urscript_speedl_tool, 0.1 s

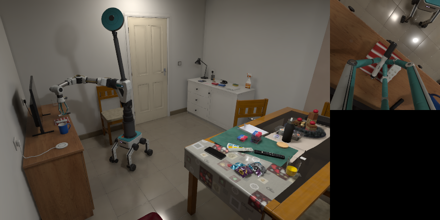R -1172 841 1998, 1 100 0, 66 -1 -75, 9, tips 0 -21 199, 5 3 199, -6 3 199. Base. Camera 1718, 0 37 93, 100 1 0

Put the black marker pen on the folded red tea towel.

speedl(in_tool([-0.075, -0.052, 0.090, 0.03, -0.01, 0.22]), a=5)
rq_move(255)
set_thumb([0.000, 0.000, 0.000])
set_index([0.000, 0.000, 0.000])
set_middle([0.000, 0.000, 0.000])
set_base([0.000, 0.000, 0.00])
